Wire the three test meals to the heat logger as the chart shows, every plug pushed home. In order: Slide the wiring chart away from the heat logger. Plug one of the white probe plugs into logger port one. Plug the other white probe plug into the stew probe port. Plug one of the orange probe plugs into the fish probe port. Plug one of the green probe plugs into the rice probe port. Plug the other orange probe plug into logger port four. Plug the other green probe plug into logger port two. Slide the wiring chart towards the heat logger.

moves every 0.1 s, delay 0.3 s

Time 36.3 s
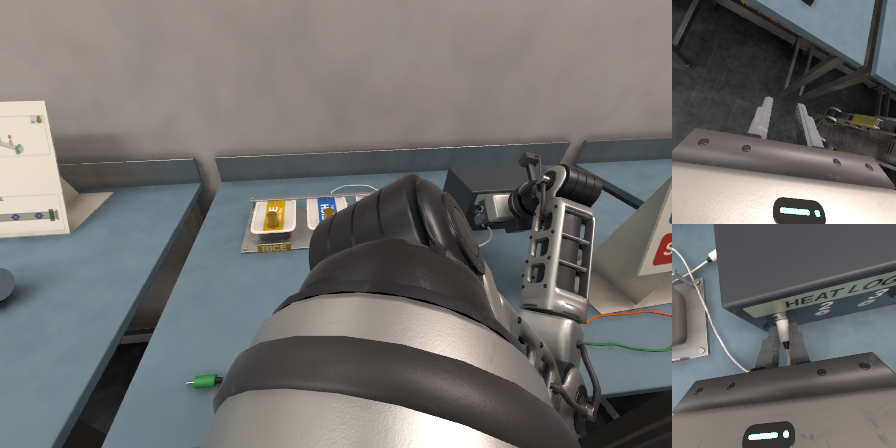C538 R584595376494576564600500510015e559589285 L358582207503577564596480520032e421558145 E423538

R500500500
R500499499
R500496497
R501493493
R501486491
R500479490499500501515
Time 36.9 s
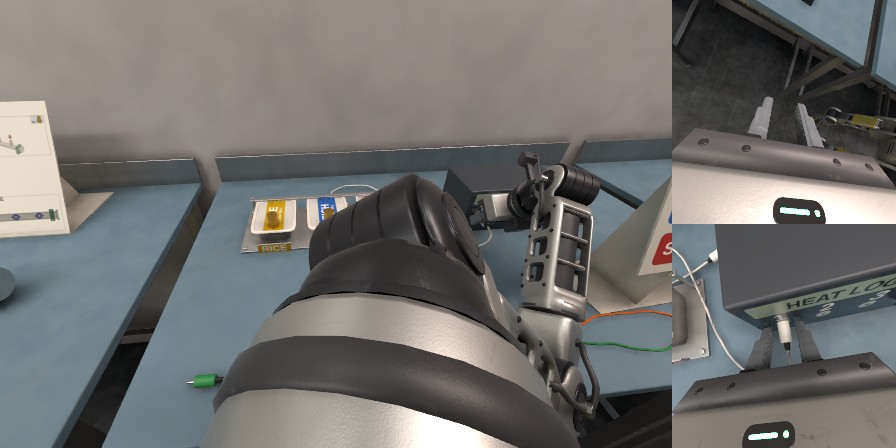C538 R583595377494576564600500510033e559589285 L358582207503577564596480520032e421558145 E423538

R497470492500501502500e509491505
R494463495500502504512e510490510
R490458500500504506500e517482509
R486456506500507507500e521475510
R483458514500510508500
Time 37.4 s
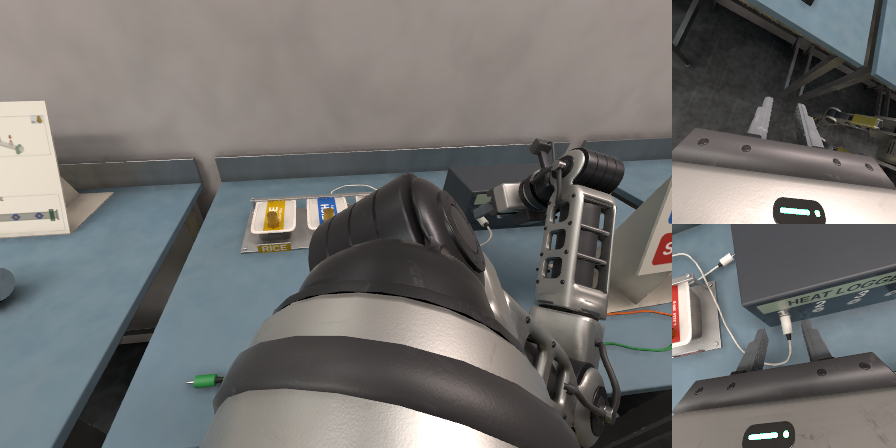C538 R583586372493576564600501509048e562587284 L358582207503577564596480520032e421558145 E423538

R482463520500513509500
R483470525500515509500
R483475528500516509500
R483481530500517508500
R483486532500518507500
